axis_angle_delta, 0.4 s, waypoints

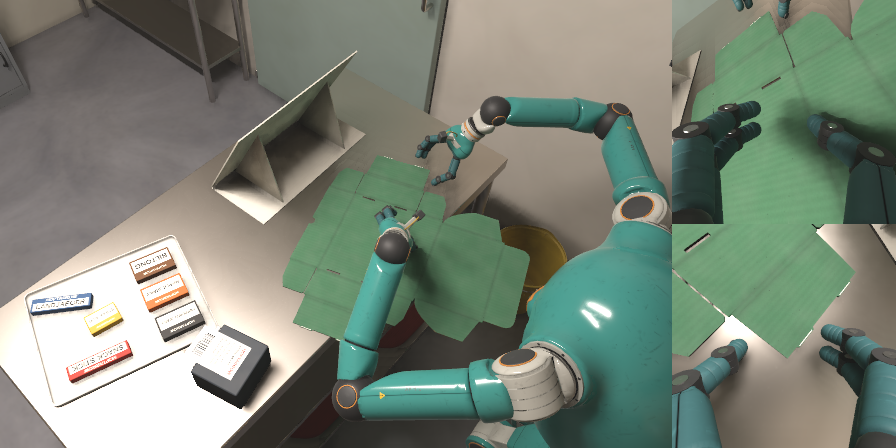R 598 -199 27, 41 40 -82, 87 -45 22, 70, tips 0 -44 146, 12 43 146, -12 43 146. L 531 17 37, 39 -66 -64, -87 -3 -50, 44, tips 0 31 146, 12 -30 147, -12 -30 147. Base. Camera 63 755 1158, 41 -45 -79, -74 -67 0

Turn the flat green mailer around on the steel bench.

right position: 0.1 0.1 -0.8; gripper: 7.0; thumb: 0.0 0.0 0.0; index: 0.0 0.0 0.0; middle: 0.0 0.0 0.0
left position: 0.0 0.0 -0.8; rotation: 0.16 0.92 0.36 0.1; gripper: 4.4; thumb: 0.0 0.0 0.0; index: 0.0 0.0 0.0; middle: 0.0 0.0 0.0
base: 0.0 0.0 0.0
